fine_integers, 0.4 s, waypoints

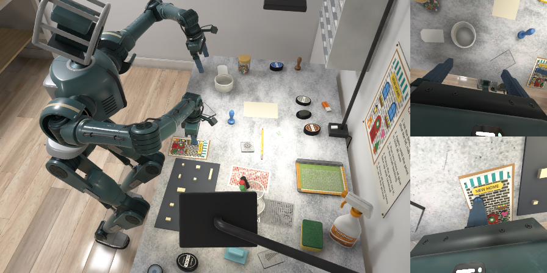R 429 -5 23, 0 0 -100, 4 -100 0, 0. L 414 312 183, 27 0 -96, 0 -100 0, 110. Base. Camera 663 -948 1086, -13 67 -73, 98 18 -2
42877,-505,2263,31377,629,27,0,41435,31200,18312,-31118,-35,-4263,11000,0,0,0

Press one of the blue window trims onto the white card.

42900,-509,1176,31375,627,33,20,41432,31219,18325,-31115,-34,-4261,11000,5,-11,-2
